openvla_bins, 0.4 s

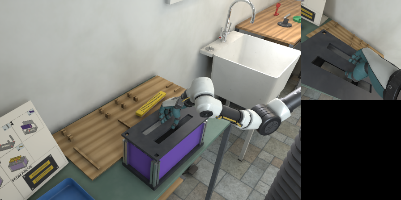R 72 93 1052, -10 85 51, -74 -40 53, 32, tips 14 24 124, 21 71 125, 4 71 125, -13 71 121, -28 69 110. Base. Camera 1742, 4 -80 -60

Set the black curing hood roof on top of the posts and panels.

127 130 128 128 128 128 45 128 128 128 128 128 128 128 128 128 128 128 128 128 128 128 128 128 128
